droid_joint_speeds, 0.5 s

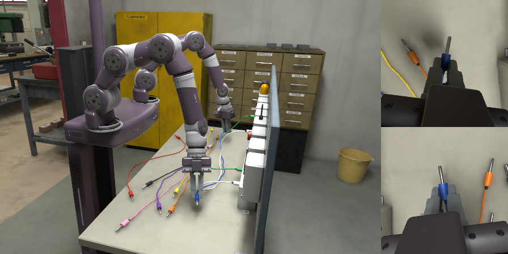R joints 0 31 31 102 -72 24 145, 441 -272 65, 14 -38 -91, -97 -24 -4, 13. L joints 21 27 37 91 -6 14 45, 450 346 70, 17 9 -98, 87 -49 11, 13. Torso joints 717. Base. Camera 615 -1035 591, -24 91 -35, 96 27 2

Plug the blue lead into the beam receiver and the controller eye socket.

[0.05, -1.05, 0.88, 0.29, -0.77, -0.12, 0.40, 1.00, 0.52, -1.04, 0.89, 0.27, 2.34, 0.02, -3.11, 1.00, -0.009, 0.000, 0.000, 0.000]
